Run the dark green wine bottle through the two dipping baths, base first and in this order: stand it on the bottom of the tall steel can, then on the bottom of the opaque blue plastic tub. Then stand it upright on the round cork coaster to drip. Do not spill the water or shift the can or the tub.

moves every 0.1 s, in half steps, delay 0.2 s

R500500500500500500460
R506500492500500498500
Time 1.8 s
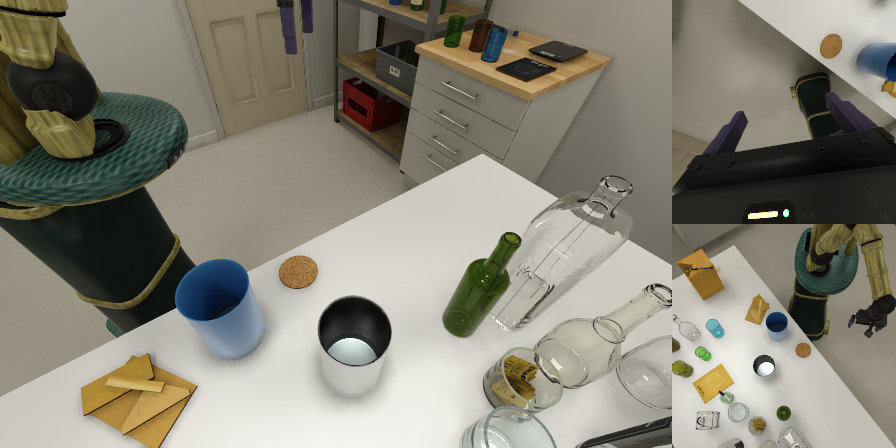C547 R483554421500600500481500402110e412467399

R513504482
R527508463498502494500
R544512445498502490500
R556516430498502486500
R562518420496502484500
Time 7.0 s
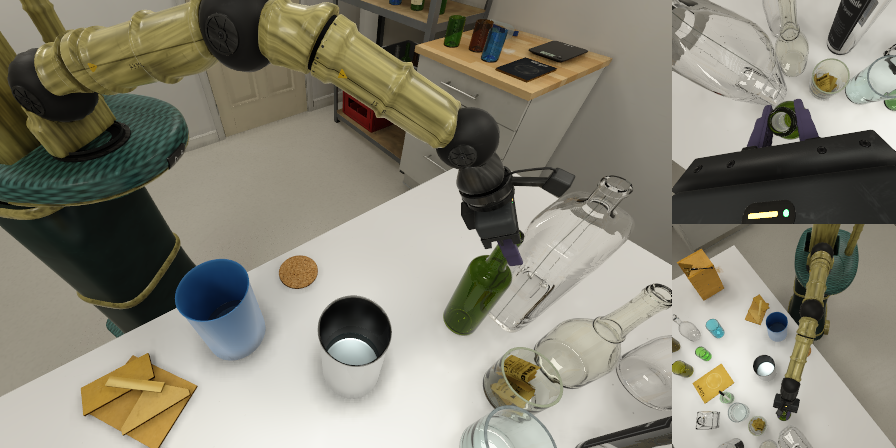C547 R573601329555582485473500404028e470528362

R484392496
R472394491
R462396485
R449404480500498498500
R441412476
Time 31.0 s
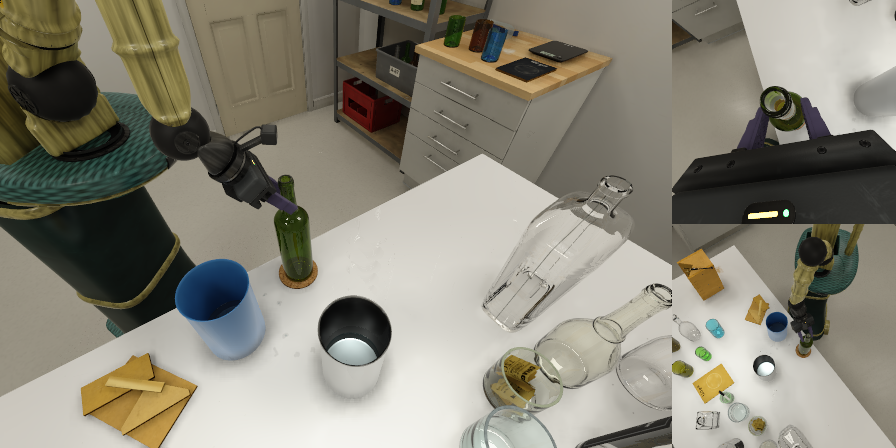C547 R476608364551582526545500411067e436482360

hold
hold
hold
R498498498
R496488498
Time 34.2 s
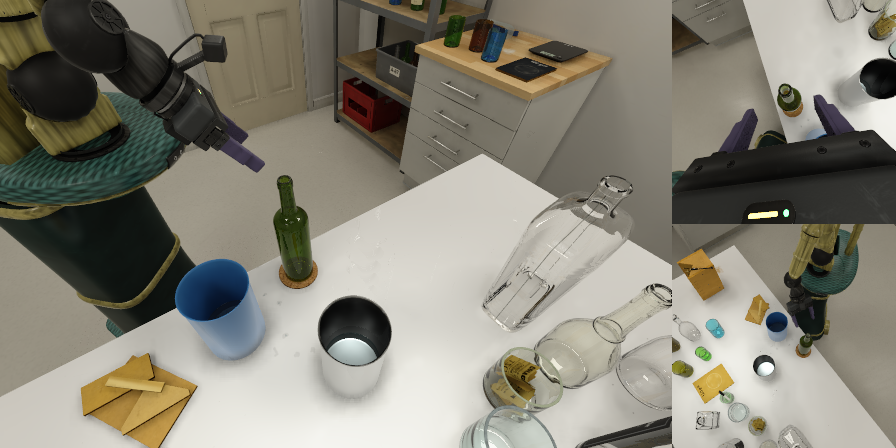C547 R465575359551582526545500411080e399463373

done
